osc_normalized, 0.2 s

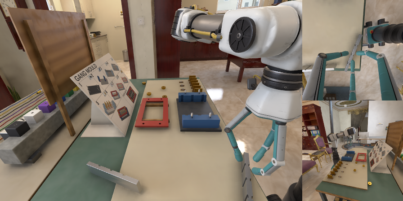R 355 9 100, 0 -1 -100, -76 65 0, 30, tips 0 -22 199, 18 10 199, -18 11 199. Base. Camera 605 230 417, -8 -88 -47, -99 12 -6

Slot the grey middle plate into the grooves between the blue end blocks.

[-0.001, 0.041, -0.092, 0.003, 0.007, 0.115, 0.66, 0.000, 0.000, 0.000, 0.000, 0.000, 0.000, 0.000, 0.000, 0.000, 0.000, 0.000, 0.000]
